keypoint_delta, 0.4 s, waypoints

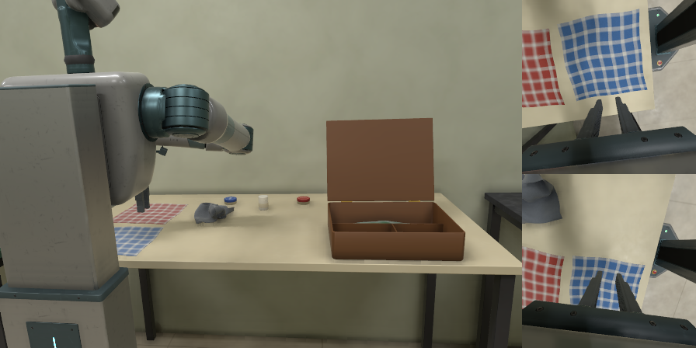R -426 409 1322, -2 100 0, -12 0 -99, 32. L -653 409 1352, 2 100 0, -13 0 -99, 32. Base. Camera 535, -1 23 97, 100 4 0

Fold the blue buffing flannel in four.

R502610500499501501502501500 L505613493502500501499500501 B500500500
